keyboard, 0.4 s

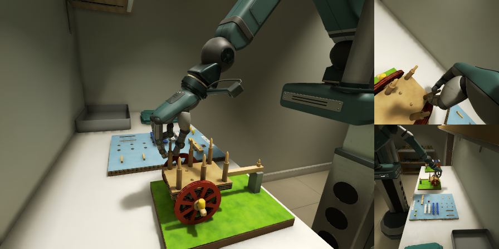R -30 184 377, 0 100 0, -91 0 -41, 4, tips 15 33 124, 16 58 126, 6 45 63. Base. Camera 326, 1 30 95, 100 -5 0

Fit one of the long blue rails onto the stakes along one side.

> z6 thumb 0 -2 0 index -1 6 -1 middle 0 -1 7
